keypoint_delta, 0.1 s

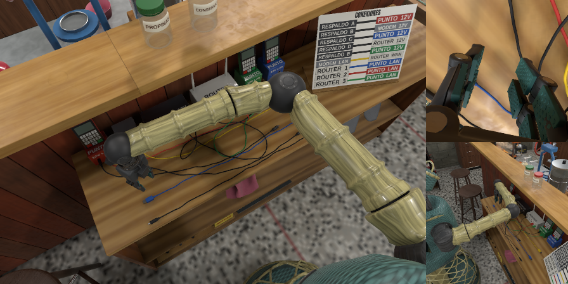R -272 894 349, 0 100 0, 48 0 88, 42. Base. Camera 958, -3 88 48, 100 3 0

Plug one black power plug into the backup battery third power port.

R514502468518500492485501504 B500500500
